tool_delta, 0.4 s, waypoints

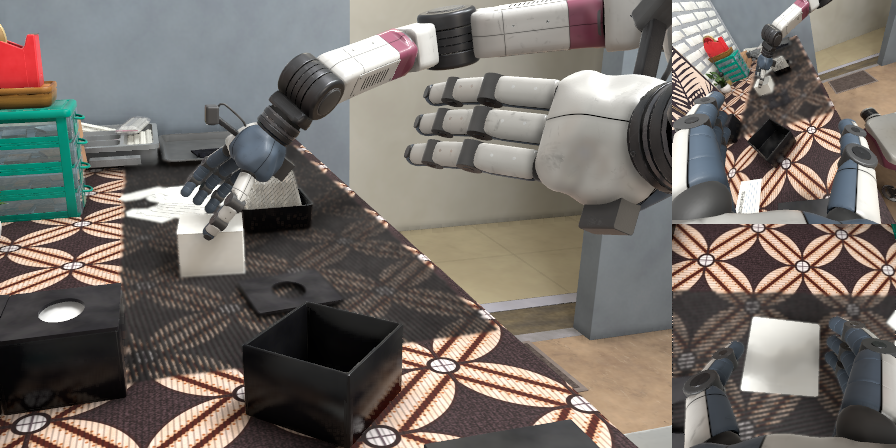R -188 292 969, -65 75 -11, -30 -13 95, 99, tips 0 -58 146, 23 58 147, 0 58 147, -23 58 147. L 135 114 506, -31 28 91, 90 40 18, 126, tips 0 76 145, 23 -74 147, 0 -74 147, -23 -74 147. Camera 1196, 0 31 95, 100 0 0

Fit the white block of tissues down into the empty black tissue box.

R495499506500500500502t500497499i500500499m500500499r500500499 L500500500
